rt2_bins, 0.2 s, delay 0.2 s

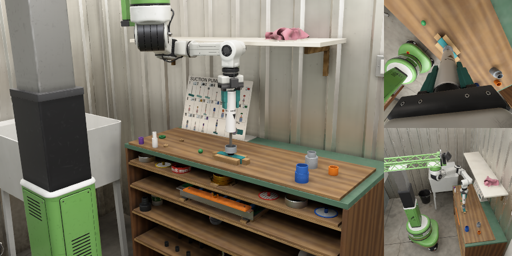R 652 -99 252, -1 0 -100, 87 -50 -1, 42. Base. Camera -674 -1124 607, 70 66 -26, 68 -73 -3

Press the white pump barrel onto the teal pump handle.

0 128 128 109 128 128 128 168 128 128 128
